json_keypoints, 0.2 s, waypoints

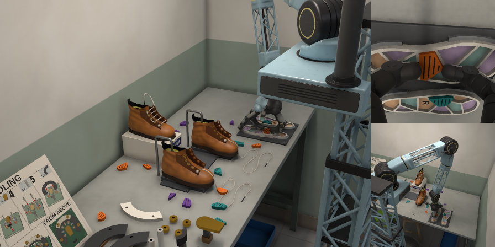R 355 -290 30, 7 -10 -99, 99 13 6, 26, tips 0 -28 159, 30 113 166, 0 22 160, -30 112 166. Camera -323 1329 945, 51 -74 -45, -83 -55 -3
{"arm": {"points": [346.0, -278.0, 149.2, 331.8, -292.5, 28.7, 377.7, -286.5, 31.5], "thumb": [0.0, -28.0, 158.5], "index": [30.3, 112.9, 166.1], "middle": [0.0, 21.7, 160.2], "ring": [-30.3, 112.2, 166.5]}}

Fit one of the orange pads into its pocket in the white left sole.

{"arm": {"points": [346.1, -278.1, 148.6, 333.3, -292.5, 28.1, 376.6, -286.8, 30.8], "thumb": [0.0, -28.0, 158.0], "index": [30.3, 112.5, 166.6], "middle": [0.0, 20.2, 159.7], "ring": [-30.3, 112.3, 166.4]}}
